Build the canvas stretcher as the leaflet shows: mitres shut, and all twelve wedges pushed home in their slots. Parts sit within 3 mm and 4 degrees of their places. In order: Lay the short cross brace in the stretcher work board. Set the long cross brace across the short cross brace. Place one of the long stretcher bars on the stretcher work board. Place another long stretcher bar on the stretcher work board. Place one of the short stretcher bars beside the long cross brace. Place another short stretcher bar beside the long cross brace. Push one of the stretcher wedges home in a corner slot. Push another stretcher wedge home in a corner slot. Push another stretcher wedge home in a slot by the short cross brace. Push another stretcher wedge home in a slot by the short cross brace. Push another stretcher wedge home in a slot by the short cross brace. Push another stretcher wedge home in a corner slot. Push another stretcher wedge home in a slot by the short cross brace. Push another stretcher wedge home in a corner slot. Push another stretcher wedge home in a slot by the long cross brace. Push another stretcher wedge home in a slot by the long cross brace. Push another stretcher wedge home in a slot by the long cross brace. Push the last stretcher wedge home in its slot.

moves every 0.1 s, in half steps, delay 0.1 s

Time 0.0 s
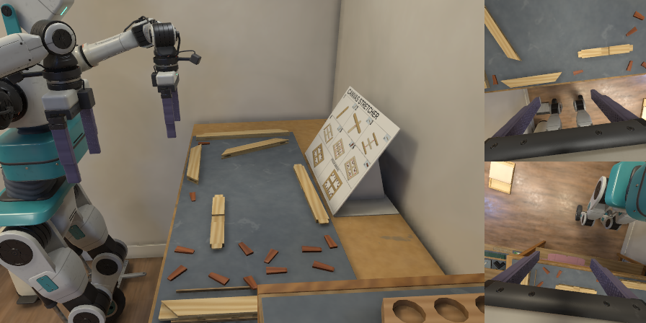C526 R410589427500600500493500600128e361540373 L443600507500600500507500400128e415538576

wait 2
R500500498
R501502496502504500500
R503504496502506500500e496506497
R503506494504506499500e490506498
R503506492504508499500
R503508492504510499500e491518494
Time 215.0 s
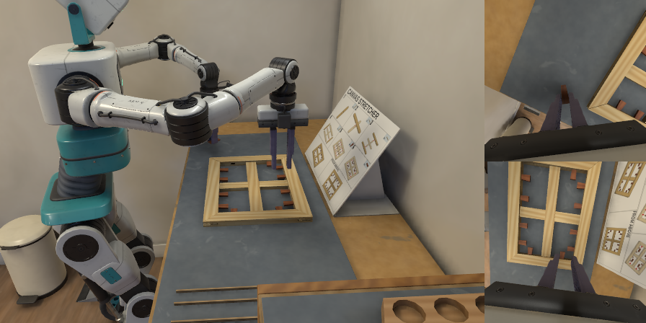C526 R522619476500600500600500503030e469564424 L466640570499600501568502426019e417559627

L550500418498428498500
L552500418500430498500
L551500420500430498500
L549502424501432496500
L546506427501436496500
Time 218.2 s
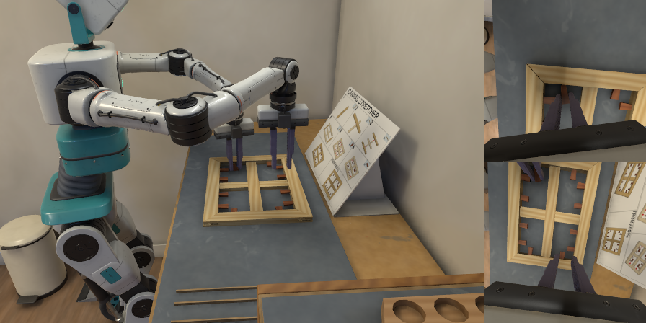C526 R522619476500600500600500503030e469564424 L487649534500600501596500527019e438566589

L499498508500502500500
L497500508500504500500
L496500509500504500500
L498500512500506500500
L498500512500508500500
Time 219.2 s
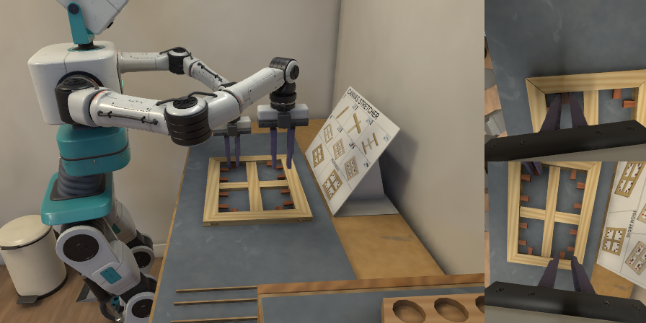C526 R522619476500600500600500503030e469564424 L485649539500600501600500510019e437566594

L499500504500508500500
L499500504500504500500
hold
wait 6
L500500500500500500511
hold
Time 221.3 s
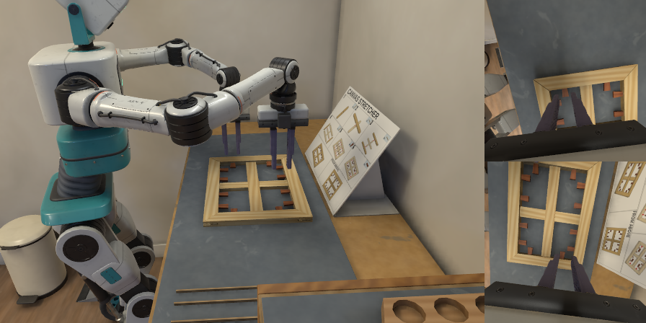C526 R522619476500600500600500503030e469564424 L485635539501600500600499504030e437559596

L500478500
L500490500
L500496500
hold
hold
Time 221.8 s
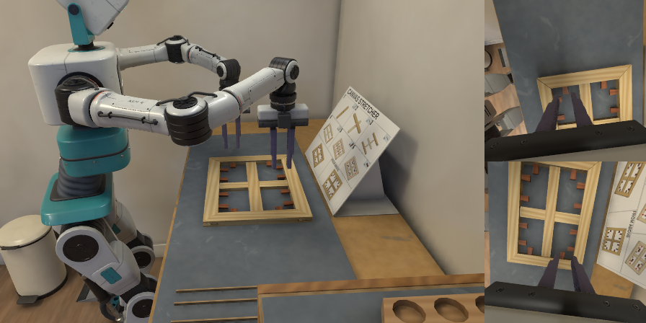C526 R522619476500600500600500503030e469564424 L485631540500600500600500504030e436556596

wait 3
L496504489500500500526
L489506474
L482510454
L475514438
L468518421
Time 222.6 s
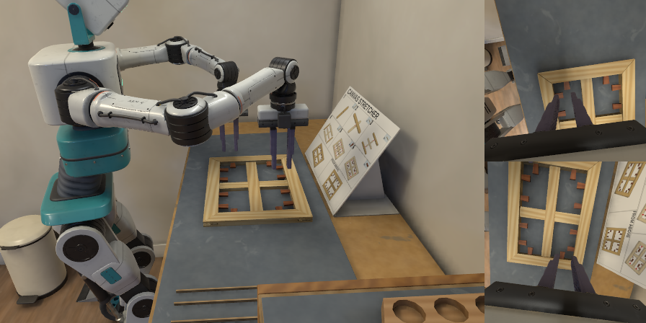C526 R522619476500600500600500503030e469564424 L483632534500600500600500504031e437557593

L464520410
L464524410498500500500e512508437
L467524415
L472524430
L479524449
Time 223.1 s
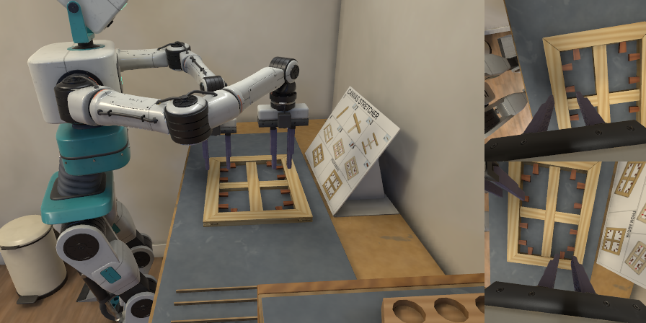C526 R522619476500600500600500503030e469563424 L473638510500600500600500504056e440560577

L487516469
L494510487
L499506496
hold
hold
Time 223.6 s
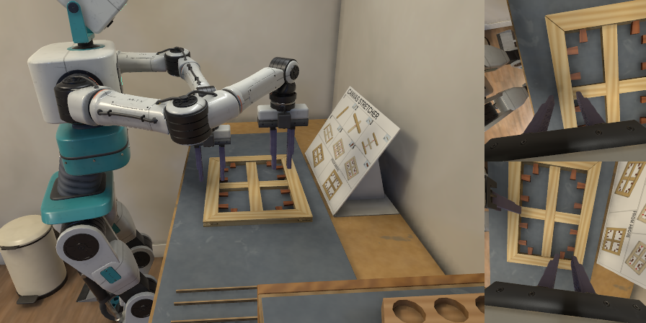C526 R522619476500600500600500503030e469563424 L470642502500600500600500504056e440563571

L500500500
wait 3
L500506500
L500512498
L500516498
L500518498
L500516498
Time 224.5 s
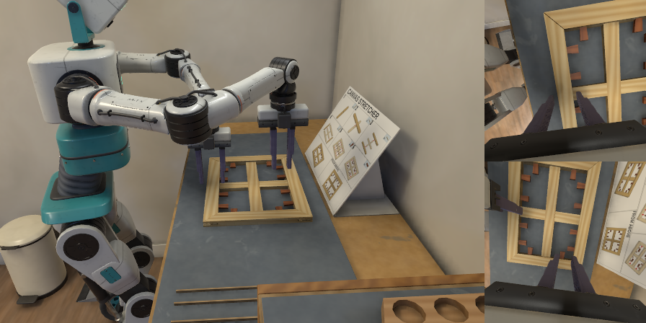C526 R522619476500600500600500503030e469563424 L470645502500600500600500504056e440564570

L500514500
hold
hold
hold
L500500500500500500460
L500500500500500500460
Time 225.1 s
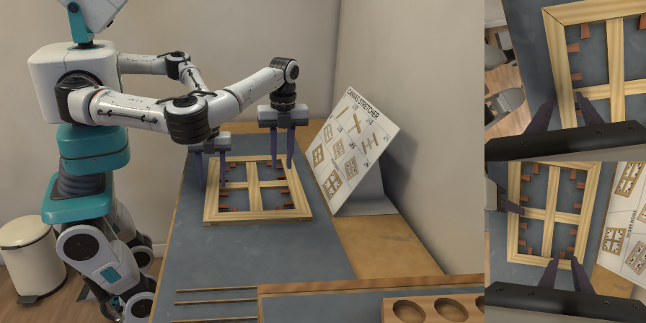C526 R522619476500600500600500503030e469563424 L470648502500600500600500504056e440566570

L500500500500500500460
L500500500500500500460
L500500500500500500490
L500500500500500500490
L500500500500500500490
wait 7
L502500500
hold
L502500498
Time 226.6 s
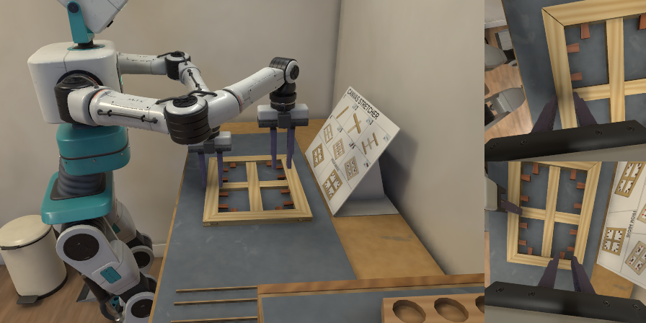C526 R522619476500600500600500503030e469563424 L470648502500600500600500504039e440566570

hold
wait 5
L500500500500500498517
hold
L502500500502500500500
hold
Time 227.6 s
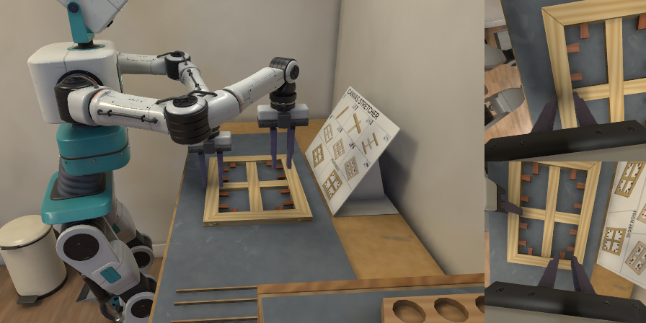C526 R522619476500600500600500503030e469563424 L470648502501600500600499504040e440566570

hold
hold
L498496500
L500490500
L500476500
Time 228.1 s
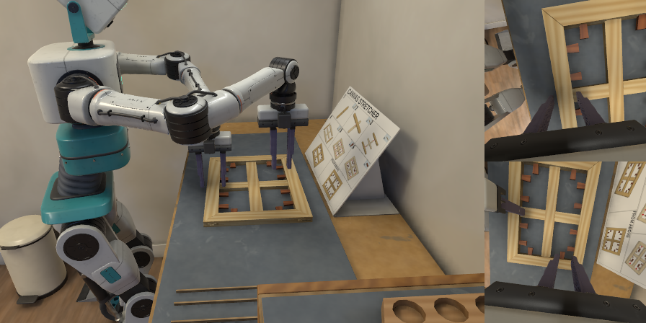C526 R522619476500600500600500503030e469563424 L470647502500600500600500504056e440566569

L500462500
L500452502
L500448500
L500454500
L500466500e498474502
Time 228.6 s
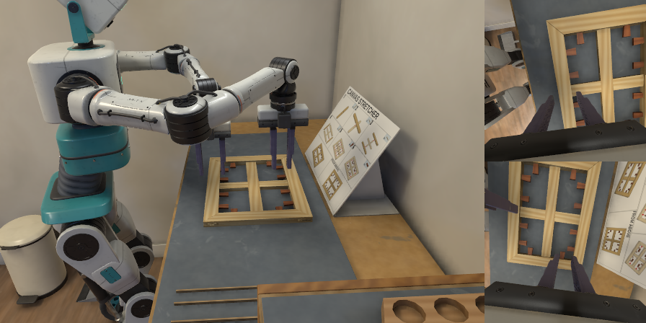C526 R522619476500600500600500503030e469563424 L470635502500600500600500504056e440560570

L500480500e498480502
L500490500e500496500
L500496500e500498502
L500500500
hold
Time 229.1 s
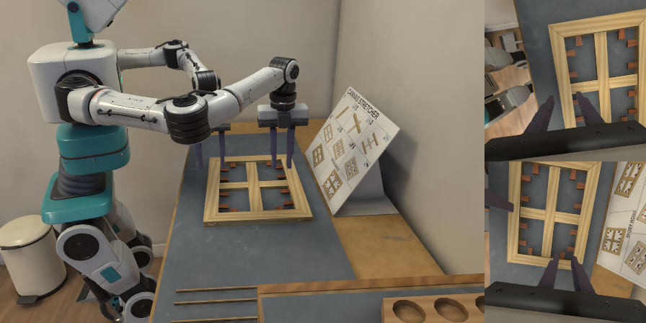C526 R522619476500600500600500503030e469563424 L470631502500600500600500504056e440557570

hold
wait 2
R495494493500500500540 L494490501498500500540
R488488486500500500540 L485478503498502500540
R480478478500500500540 L477462506500502500540
R473470469500500500540 L470454507502502500540
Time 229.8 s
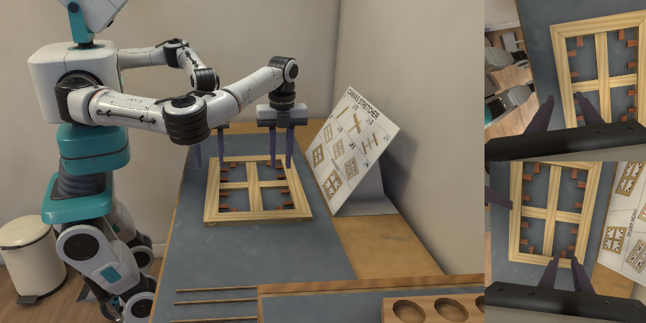C526 R521617474500600500600500503030e468563422 L469629502500600500600500503056e440555572

R470468464500500500540 L475462505502504500540
R470470466500500500540 L483474505500502502540
R476476473500500502540 L491486502500500502534
R487486483500500502522
R493494493
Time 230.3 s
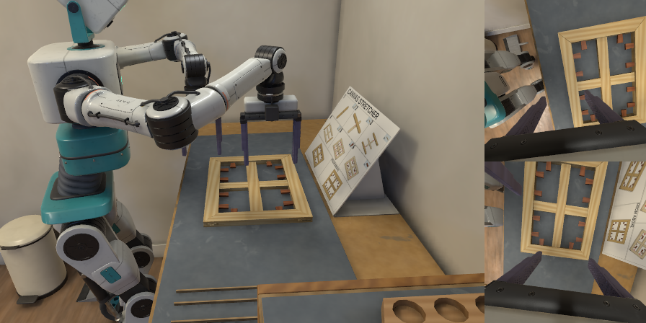C526 R513609466501600500600499503125e463560413 L463620504500600500600500502096e440551575

hold
hold
hold
hold
hold
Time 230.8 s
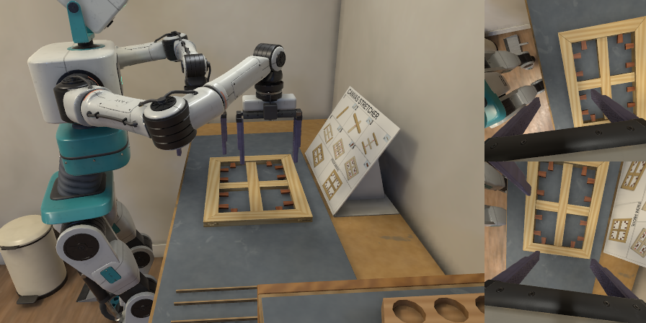C526 R512609465500600500600500503128e462560412 L463620504500600500600500502128e440551575

hold
hold
hold
hold
hold
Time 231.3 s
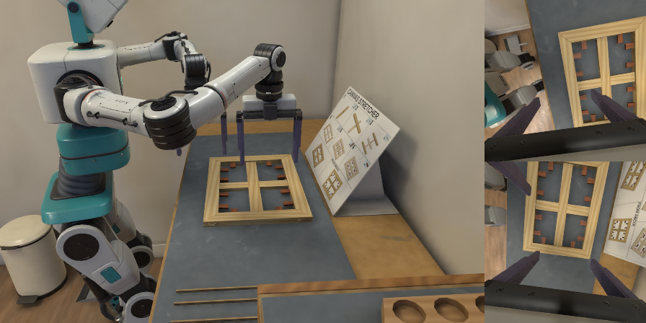C526 R512609465500600500600500503128e463560412 L463620504500600500600500502128e440551575

done
